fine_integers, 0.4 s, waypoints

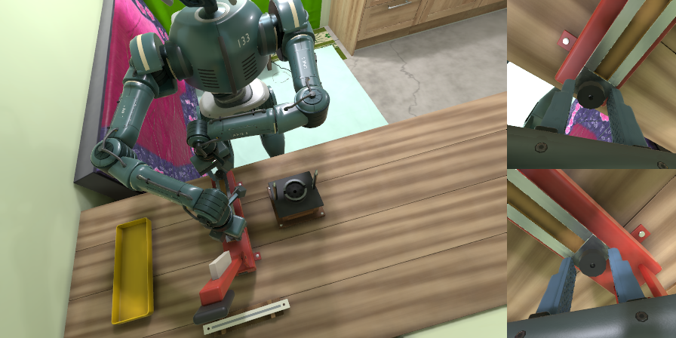R 541 -129 101, 1 -1 -100, 59 81 0, 36. L 328 -126 99, 0 1 -100, 34 -94 -1, 36. Base. Camera 782 -27 803, -52 2 -85, 25 96 -13
54094,-12914,10114,9765,29748,-103,3648,32800,-12591,9890,-30892,-5406,19,3601,0,0,0

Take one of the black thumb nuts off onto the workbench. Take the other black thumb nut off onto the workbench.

54121,-12831,10093,21563,22710,-105,3648,32872,-12620,9831,-30269,8307,49,3601,-11,13,2
